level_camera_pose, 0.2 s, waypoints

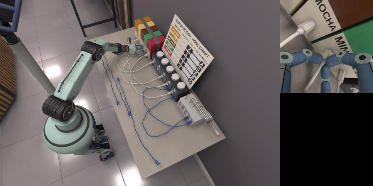R 17 1032 1028, 83 42 37, 54 -45 -71, 10, tips 0 -17 132, 8 4 129, -12 5 131. Base. Camera 1086, 0 87 49, 100 1 0
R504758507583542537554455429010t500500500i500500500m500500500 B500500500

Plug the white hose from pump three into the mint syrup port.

R504759506583542536553455428000t500517488i483491487m522490482 B500500499
